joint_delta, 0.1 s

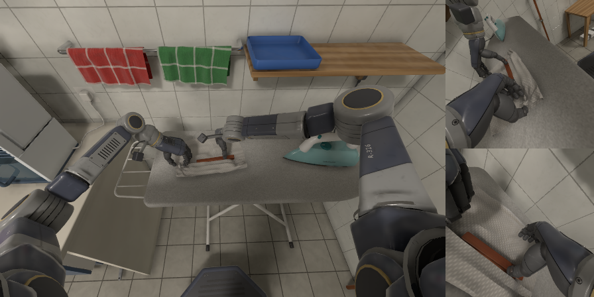R joints 14 89 -119 73 -118 42 -112, 598 -32 908, -4 -1 -100, 98 21 -4, 74, tips 15 2 124, 21 91 125, 4 91 126, -13 92 122, -28 93 108. L joints 39 60 -74 66 91 -76 -69, 532 141 909, 0 0 -100, -4 100 0, 25, tips 15 -27 125, 21 -66 125, 4 -67 125, -13 -68 122, -28 -70 109. Torso joints 637. Base. Camera 112 -4 1494, 64 -4 -77, -7 -100 0

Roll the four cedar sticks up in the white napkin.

R499495498496496497501499t500499500i500500500m500500500r500499500l500500500 L497491498490495507490500t500500500i500500500r500500500l500500500 B500500500
